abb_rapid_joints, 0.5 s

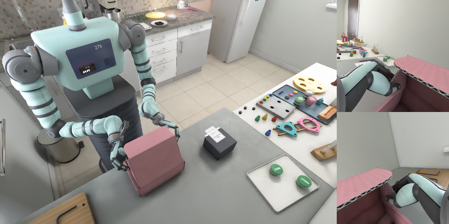R joints 6 9 -43 108 -28 -92 162, 445 -107 134, 84 25 -49, 34 -94 10, 0, tips 15 34 103, 18 48 106, 3 45 105. L joints 4 10 -33 109 -25 -64 138, 474 103 134, 73 -47 -49, -58 -81 -10, 0, tips 15 -33 104, 18 -48 106, 3 -44 105. Torso joints 379. Base. Camera 797 -199 775, -53 46 -71, 65 76 0
T_ROB_R: MoveAbsJ [6.0,9.2,-42.7,108.3,-28.1,-91.5,162.4], vmax, fine, tool0;
T_ROB_R: g_MoveTo 0.0;
T_ROB_R: Set_thumb [14.7,34.2,103.4];
T_ROB_R: Set_index [17.8,48.4,106.1];
T_ROB_R: Set_middle [3.4,45.2,105.2];
T_ROB_L: MoveAbsJ [3.6,9.8,-32.5,108.9,-24.7,-64.4,137.6], vmax, fine, tool0;
T_ROB_L: g_MoveTo 0.0;
T_ROB_L: Set_thumb [14.9,-33.5,103.6];
T_ROB_L: Set_index [18.1,-47.6,106.0];
T_ROB_L: Set_middle [3.0,-44.0,104.8];
Set_torso [379.2];
Set_base [0.0,0.0,0.0];

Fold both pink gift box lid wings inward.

T_ROB_R: MoveAbsJ [4.8,10.8,-45.4,104.6,-34.4,-88.1,168.5], vmax, fine, tool0;
T_ROB_R: Set_thumb [13.3,41.9,100.6];
T_ROB_R: Set_index [17.0,36.3,102.3];
T_ROB_R: Set_middle [3.6,42.4,104.0];
T_ROB_L: MoveAbsJ [1.9,11.8,-34.6,105.4,-34.2,-57.5,145.5], vmax, fine, tool0;
T_ROB_L: Set_thumb [14.4,-42.6,100.5];
T_ROB_L: Set_index [17.3,-38.3,102.9];
T_ROB_L: Set_middle [3.3,-41.8,103.4];
